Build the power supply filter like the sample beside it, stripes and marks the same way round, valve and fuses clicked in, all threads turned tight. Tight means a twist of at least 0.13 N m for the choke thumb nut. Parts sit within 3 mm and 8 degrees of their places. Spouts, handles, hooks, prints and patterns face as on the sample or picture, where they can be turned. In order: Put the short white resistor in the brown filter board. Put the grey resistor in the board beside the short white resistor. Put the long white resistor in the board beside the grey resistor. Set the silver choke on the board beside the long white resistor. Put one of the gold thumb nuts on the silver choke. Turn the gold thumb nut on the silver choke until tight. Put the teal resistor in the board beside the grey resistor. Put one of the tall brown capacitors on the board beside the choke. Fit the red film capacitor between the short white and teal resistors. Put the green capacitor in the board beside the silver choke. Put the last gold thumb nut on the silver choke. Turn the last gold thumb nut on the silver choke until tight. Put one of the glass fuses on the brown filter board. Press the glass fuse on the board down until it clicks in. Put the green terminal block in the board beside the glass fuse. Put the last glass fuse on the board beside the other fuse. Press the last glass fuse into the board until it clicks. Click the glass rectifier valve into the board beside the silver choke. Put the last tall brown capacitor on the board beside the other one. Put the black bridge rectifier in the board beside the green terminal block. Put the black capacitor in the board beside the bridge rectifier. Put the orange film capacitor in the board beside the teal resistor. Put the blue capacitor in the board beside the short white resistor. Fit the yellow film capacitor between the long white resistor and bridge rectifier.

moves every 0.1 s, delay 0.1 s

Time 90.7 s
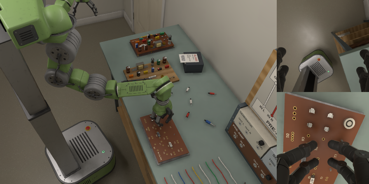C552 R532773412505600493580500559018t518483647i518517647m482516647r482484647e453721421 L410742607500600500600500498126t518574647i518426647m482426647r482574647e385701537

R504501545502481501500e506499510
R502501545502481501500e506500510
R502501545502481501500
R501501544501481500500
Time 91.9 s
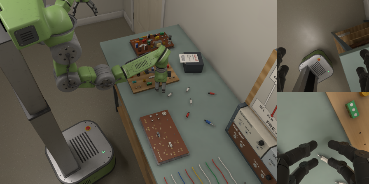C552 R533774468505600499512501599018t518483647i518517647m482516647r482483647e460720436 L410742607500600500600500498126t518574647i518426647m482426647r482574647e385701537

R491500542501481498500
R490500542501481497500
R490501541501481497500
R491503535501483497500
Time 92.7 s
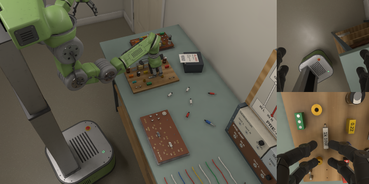C552 R527776497511599503466501594018t518483647i518517647m482516647r482483647e460721447 L410742607500600500600500498126t518574647i518426647m482426647r482574647e385701537

hold
hold
R500499498
hold
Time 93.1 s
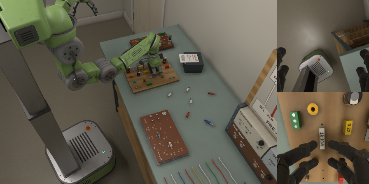C552 R526777499511599504465500594018t518483647i518517647m482516647r482483647e460721447 L410742607500600500600500498126t518574647i518426647m482426647r482574647e385701537

hold
hold
R500499498
hold
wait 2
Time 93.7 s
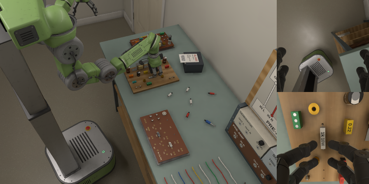C552 R527777498511599504465500594018t518483647i518517647m482516647r482483647e460721447 L410742607500600500600500498126t518574647i518426647m482426647r482574647e385701537

R499506499e500497500
R500513499
R500514499
R500511499
R499505499
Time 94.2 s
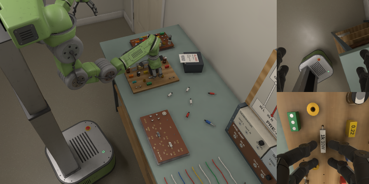C552 R527781498511599504465500594018t518483647i518517647m482516647r482483647e460721447 L410742607500600500600500498126t518574647i518426647m482426647r482574647e385701537

R499502499
Rt500503500i500497500m500497500r500503500
Rt500506500i500495500m500495500r500505500
Ri500495500m500495500
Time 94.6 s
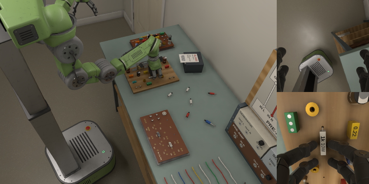C552 R527782498511599504465500594017t518484647i518516647m482516647r482484647e460721447 L410742607500600500600500498126t518574647i518426647m482426647r482574647e385701537

Rt500506500i500495500m500495500r500505500
Rt500506500i500495500m500495500r500505500
Rt500501500i500499500m500495500r500505500
Rt500500499m500495500r500505500
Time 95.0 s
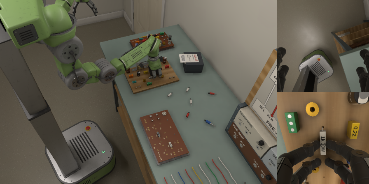C552 R527782498511599504465500594007t518489648i518512647m482510647r482490647e460721447 L410742607500600500600500498126t518574647i518426647m482426647r482574647e385701537

Rt500504498i500495498m500498499r500502499
Rt500508497i500491497m500494497r500506497
Rt500511496i500488495m500491495r500509495
Ri500487495
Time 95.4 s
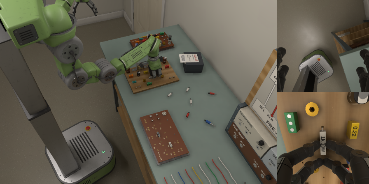C552 R527782499511599504465500594006t518490647i518512647m482506646r482493646e460721447 L410742607500600500600500498126t518574647i518426647m482426647r482574647e385701537

hold
Rt500508497
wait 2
R500489498
R500478496500501500500
R501472484500507499500
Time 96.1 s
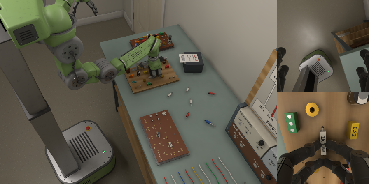C552 R527781498511599504465500594005t518491647i518512647m482506646r482494646e460721447 L410742607500600500600500498126t518574647i518426647m482426647r482574647e385701537

R501476470500513500500
R502482460500518500500
R502489457500520500500
R503495456500520500500
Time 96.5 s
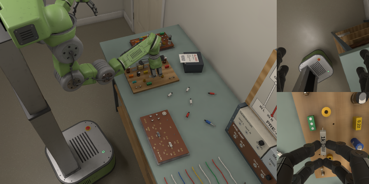C552 R527771489512599503480500598005t518491647i518512647m482506646r482494646e457719442 L410742607500600500600500498126t518574647i518426647m482426647r482574647e385701537

R503497456500520501500
R503498457499520501500
R503498458499520500500
R502498457499520500500
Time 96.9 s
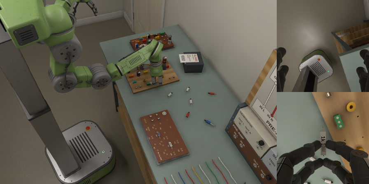C552 R529770471512599500508499600005t518491647i518512647m482506646r482494646e454719435 L410742607500600500600500498126t518574647i518426647m482426647r482574647e385701537

R502498456500520500500
R503498457500520500500
R503498457500520500500
R502498457499520500500
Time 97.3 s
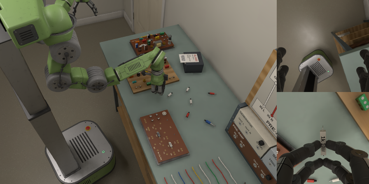C552 R530769453511599497536499593005t518491647i518512647m482506646r482494646e451718430 L410742607500600500600500498126t518574647i518426647m482426647r482574647e385701537

R502498457499520500500
R503498457499520500500
R503498457500520500500
R502497457500520500500
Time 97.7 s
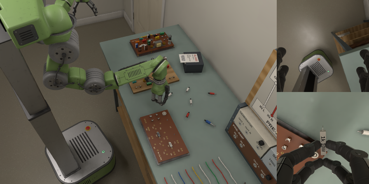C552 R531769436509599493561500579005t518491647i518512647m482506646r482494646e450718427 L410742607500600500600500498126t518574647i518426647m482426647r482574647e385701537

R502498457499520500500
R502500457499520500500
R503501458500520500500
R503504458500519500500
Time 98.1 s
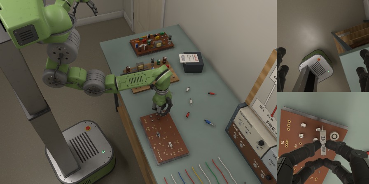C552 R533768418507599491581500559005t518491647i518512647m482506646r482494646e452716423 L410742607500600500600500498126t518574647i518426647m482426647r482574647e385701537

R502509461499518500500
R501514471499513499500
R501516483499508499500
R500513491499504500500
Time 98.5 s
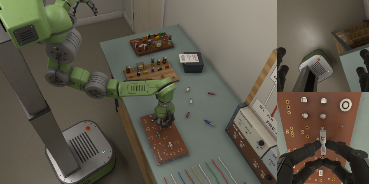C552 R534772403504599490593500537005t518491647i518512647m482506646r482494646e455717420 L410742607500600500600500498126t518574647i518426647m482426647r482574647e385701537

R499508496500502500500
R499503498
hold
hold
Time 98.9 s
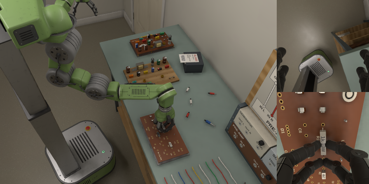C552 R534776401504599489594500533005t518491647i518512647m482506646r482494646e455718419 L410742607500600500600500498126t518574647i518426647m482426647r482574647e385701537

hold
hold
hold
R499499501
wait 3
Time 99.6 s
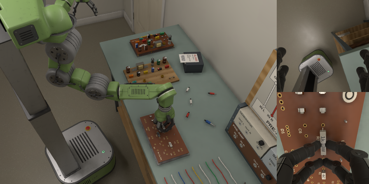C552 R534776401504599489594500534005t518491647i518512647m482506646r482494646e455718419 L410742607500600500600500498126t518574647i518426647m482426647r482574647e385701537

R500504499
R500508500500501500500
R499510500
R499508500
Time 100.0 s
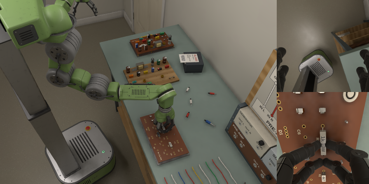C552 R534778401504599489594500533005t518491647i518512647m482506646r482494646e455718419 L410742607500600500600500498126t518574647i518426647m482426647r482574647e385701537

R499505499
hold
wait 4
R499501500
hold
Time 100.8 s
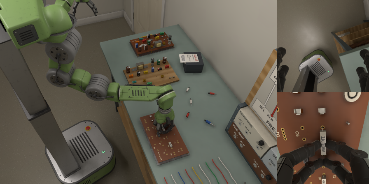C552 R534780401504599489594500533005t518491647i518512647m482506646r482494646e455719419 L410742607500600500600500498126t518574647i518426647m482426647r482574647e385701537

hold
R499501499t500504498i500494497m500496498r500504498
Rt501500500i500499500m500499500r500501500
Rt500499500i500501500m500501500r500499500
Rt500498500i500501500m500502500r500498500
Rt500498500i500502500m500502500r500498500
Rt500497500i500503500m500503500r500497500
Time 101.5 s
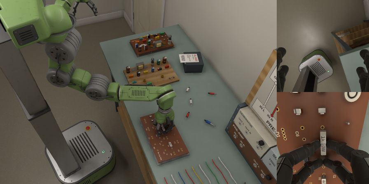C552 R534780401504599489594500533008t518489647i518513647m482507646r482492646e455719419 L410742607500600500600500498126t518574647i518426647m482426647r482574647e385701537

Rt500494500i500506500m500506500r500494500
Rt500494500i500506500m500506500
Rt500494500r500496500
Ri500504500
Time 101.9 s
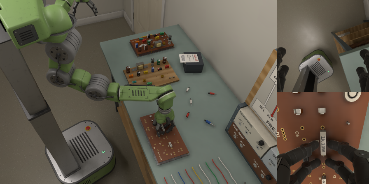C552 R534780401504599489594500533016t518485646i518517646m482512646r482487646e455719419 L410742607500600500600500498126t518574647i518426647m482426647r482574647e385701537

Rm500502500r500498500
Rt500499500i500501500m500500501r500499500
Rt500504499i500494499m500495499r500505499
Rt500506498i500491497m500491497r500508497
Rt500503499i500495499m500496498r500504499
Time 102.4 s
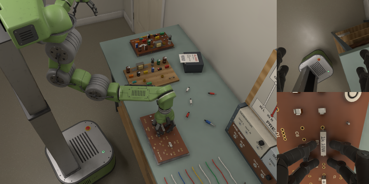C552 R534780401504599489594500533019t518483646i518518646m482514646r482486646e455719419 L410742607500600500600500498126t518574647i518426647m482426647r482574647e385701537

R499495504500498500500t500502500i500497500m500499499r500502500
R499486512500495500500t500498502i500503503m500507503r500494503
R498483527501490500500t500491502i500509502m500513502r500488502
R497486546502483501500t500486501i500514501m500517501r500483501
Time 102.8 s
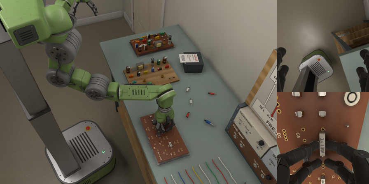C552 R534778403504599489593500536011t518487646i518513646m482511645r482489645e455719420 L410742607500600500600500498126t518574647i518426647m482426647r482574647e385701537

R496492561503478502500t500484500i500516500m500517500r500483500
R495494567503475502500r500488500
R494496569503474502500
R492496569503474502500
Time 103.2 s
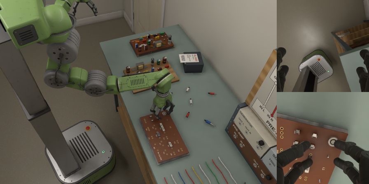C552 R533774426505600493580500560044t518469647i518530647m482529646r482471646e453717425 L410742607500600500600500498126t518574647i518426647m482426647r482574647e385701537

R490496569502473502500
R488496569502473501500
R486496568501473500500
R484496568501473500500
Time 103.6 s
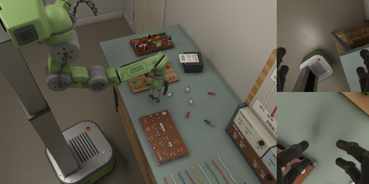C552 R529772454504600497552501585048t518468646i518532647m482532646r482468646e453716431 L410742607500600500600500498126t518574647i518426647m482426647r482574647e385701537

R482496567501473500500
R480496566501473499500
R478496566501472497500
R476496565501472496500
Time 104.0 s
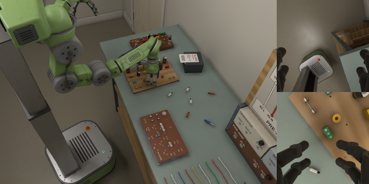C552 R522771482506600498517501599048t518468646i518532647m482532646r482468646e454715439 L410742607500600500600500498126t518574647i518426647m482426647r482574647e385701537

R474496563501473496500
R474496559501475496500
R478499548502480497500
R485502532502486498500
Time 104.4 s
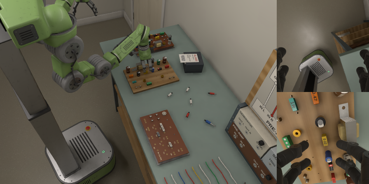C552 R512769508512599502479501598048t518468646i518532647m482532646r482468646e453715449 L410742607500600500600500498126t518574647i518426647m482426647r482574647e385701537

R492503518502491498500
R496502508501495499500
R498501503
hold
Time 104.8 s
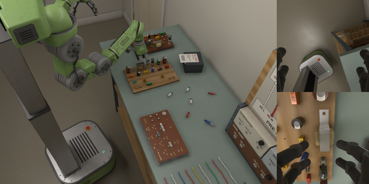C552 R507771518514599505464501593048t518468646i518532647m482532646r482468646e453715453 L410742607500600500600500498126t518574647i518426647m482426647r482574647e385701537

Re500511501
Re500511500
hold
hold
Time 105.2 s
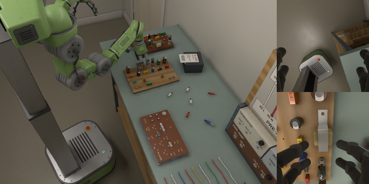C552 R507771519514599505464500593048t518468646i518532647m482532646r482468646e453717453 L410742607500600500600500498126t518574647i518426647m482426647r482574647e385701537

hold
hold
hold
R500499498
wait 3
R500508499
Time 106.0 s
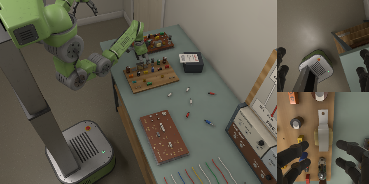C552 R507771518514599505464500593048t518468646i518532647m482532646r482468646e453717453 L410742607500600500600500498126t518574647i518426647m482426647r482574647e385701537

R500516499
R500518499
R500513499501500499500
R500507499
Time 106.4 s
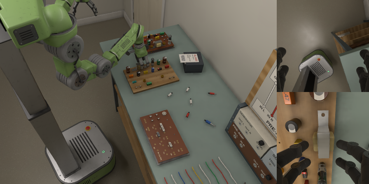C552 R507776519514599505464500593048t518468646i518532647m482532646r482468646e453719453 L410742607500600500600500498126t518574647i518426647m482426647r482574647e385701537

hold
hold
Rt500503500i500497500m500498500r500503500
Rt500508500i500492500m500492500r500508500
Rt500512500i500488500m500488500r500512500
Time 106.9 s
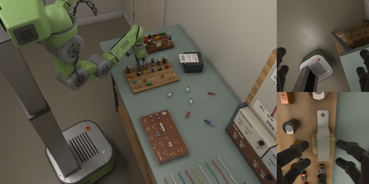C552 R507778519514599506464500593047t518468646i518531647m482532646r482469646e452720453 L410742607500600500600500498126t518574647i518426647m482426647r482574647e385701537

Rt500502500i500498500m500499500r500501500
Rt500503498i500492497m500495498r500506498
Rt500510496i500483494m500487495r500514495
Rt500516494i500476491m500478492r500522492
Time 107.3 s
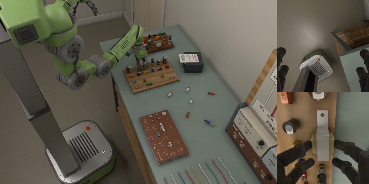C552 R507778519514599506464500593035t518475646i518526647m482524646r482476646e452720453 L410742607500600500600500498126t518574647i518426647m482426647r482574647e385701537

Rm500483494r500516494
Rt500519494i500474491m500488496r500511496
Rm500494498
hold
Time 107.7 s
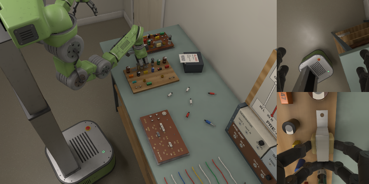C552 R508778518514599505464500593032t518476646i518524646m482506640r482494640e452720453 L410742607500600500600500498126t518574647i518426647m482426647r482574647e385701537

Rt500518494m500495498
hold
R499499499
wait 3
R500488499
R501477496500502500500
R506471482500508500500
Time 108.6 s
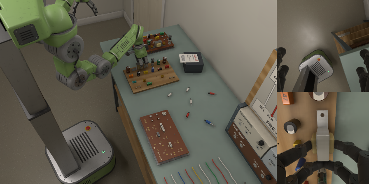C552 R507775519514599505464500593032t519477646i518525646m482506641r482494641e452719453 L410742607500600500600500498126t518574647i518426647m482426647r482574647e385701537

R511474463500514500500
R516481447500520500500
R518490438500523501500
R520498434500525501500
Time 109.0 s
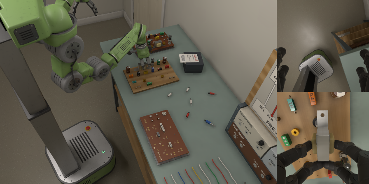C552 R512767503515599503485500599032t519477646i518525647m482506641r482494641e451717447 L410742607500600500600500498126t518574647i518426647m482426647r482574647e385701536

R521500434500526500500
R521500435499526500500
R520500436499526500500
R520500435499525500500
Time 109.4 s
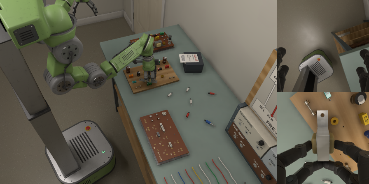C552 R521767477515599497521499598032t519477646i518525647m482506641r482494641e449718436 L410742607500600500600500498126t518574647i518426647m482426647r482574647e385701537

R520500434499525500500
R520499435499526500500
R520500435499526499500
R520500435499526499500
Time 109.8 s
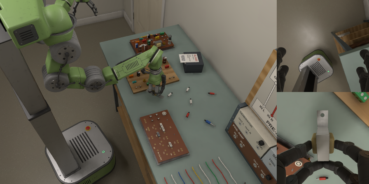C552 R529768450512599492554500584032t519477646i518525647m482506641r482494641e449717430 L410742607500600500600500498126t518574647i518426647m482426647r482574647e385701537

R520500435500525500500
R520500435500525500500
R520500436499525500500
R519500441499523499500
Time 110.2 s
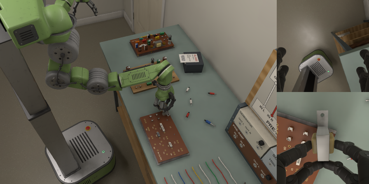C552 R538768424509599488580500560032t519477646i518525647m482506641r482494641e455716426 L410742607500600500600500498126t518574647i518426647m482426647r482574647e385701537

R516501448499520499500
R512502461499515499500
R507503475499510500500
R504502486500506500500
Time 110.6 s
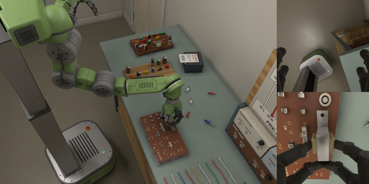C552 R544770405506599486593500538032t519477646i518525647m482506641r482494641e463714421 L410742606500600500600500498126t518574647i518426647m482426647r482574647e385701537

R501500492
R500498497500501499500
hold
hold
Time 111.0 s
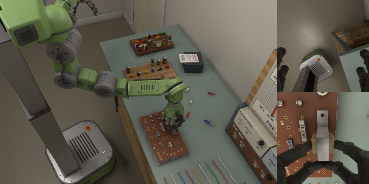C552 R545771402505599485594500534032t519477646i518525647m482506641r482494641e465714419 L410742607500600500600500498126t518574647i518426647m482426647r482574647e385701537

hold
hold
hold
R499499501
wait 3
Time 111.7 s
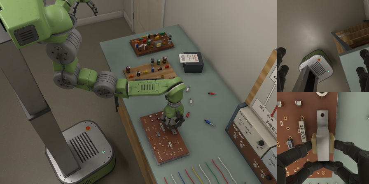C552 R545771403505599485594500534032t519477646i518525647m482506641r482494641e465714420 L410742607500600500600500498126t518574647i518426647m482426647r482574647e385701537

R498502499
R498507499501501499500
R498510499
R499508500
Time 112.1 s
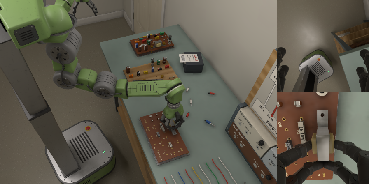C552 R545773402506599486594499533032t519477646i518525647m482506641r482494641e464715419 L410742607500600500600500498126t518574647i518426647m482426647r482574647e385701537

R499504500
hold
hold
R498501500t500513495i500479493m500496498r500504498
Rt500505499i500493499m500499500r500501500
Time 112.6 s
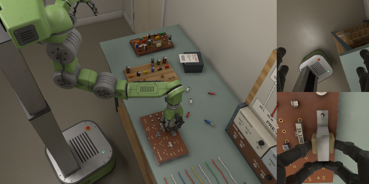C552 R545775402506599486594499533032t518477646i518525647m482506641r482494641e464716419 L410742607500600500600500498126t518574647i518426647m482426647r482574647e385701537

Rt500499500i500501500m500501500r500499500
Rt500499500i500501500m500501500r500499500
Rt500498500i500501500m500502500r500498500
Rt500497500i500501500m500502500r500498500
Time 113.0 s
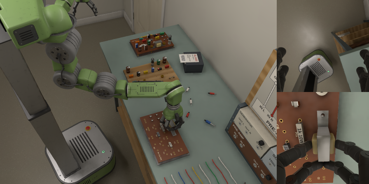C552 R545775402506599486594499533036t518475646i518528647m482508641r482493641e464716419 L410742607500600500600500498126t518574647i518426647m482426647r482574647e385701537

Rt500494500i500504500m500509502r500491502
Ri500507499m500517504r500483504
Ri500504499m500517504r500482504
Ri500500499m500513503r500486503
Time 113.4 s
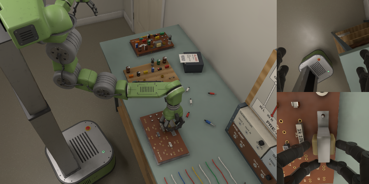C552 R544776403506599486594499533045t518470646i518531647m482516643r482484643e464716419 L410742607500600500600500498126t518574647i518426647m482426647r482574647e385701537

R499496500i500498500m500508502
R499485503r500496501
R499474510t500502501i500498501m500498501r500502501
R498475528t500508500i500493500m500495500r500504500
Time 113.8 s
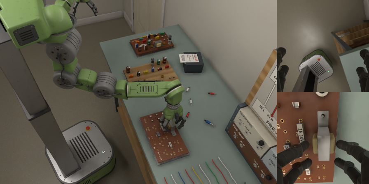C552 R544773403506599486594499533046t518469646i518531646m482530646r482471646e464715420 L410742607500600500600500498126t518574647i518426647m482426647r482574647e385701537

R497485546501499501500t500505500i500490500
R496496557t500506500i500495500m500495500r500505500
R497501559502500501500t500504500i500495500m500495500
R496506558502500501500r500504500
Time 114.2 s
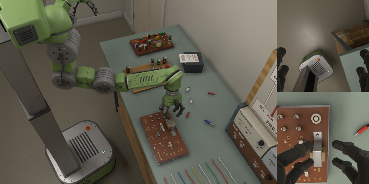C552 R544767419506599486594499534032t518476647i518524647m482525646r482475646e463712424 L410742607500600500600500498126t518574647i518426647m482426647r482574647e385701537

R496506558t500505498i500492498m500494498r500506498
R496507557502499500500t500501500i500499500m500499500r500501500
R496507557r500500501
R496507558502499501500
